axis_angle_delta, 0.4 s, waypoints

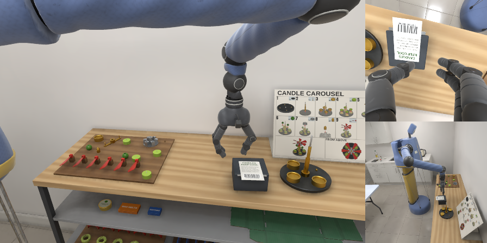R 735 -467 130, 1 -1 -100, -41 91 -1, 54, tips 0 -39 176, 15 37 178, -15 37 178. Base. Camera -92 -703 638, 80 43 -41, 45 -89 -5

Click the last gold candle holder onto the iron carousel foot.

position: 0.8 16.4 -0.2; rotation: 0.79 0.02 0.62 0.8; gripper: 5.4; thumb: 0.0 0.0 0.0; index: 0.0 0.0 0.0; middle: 0.0 0.0 0.0
base: 0.0 0.0 0.0
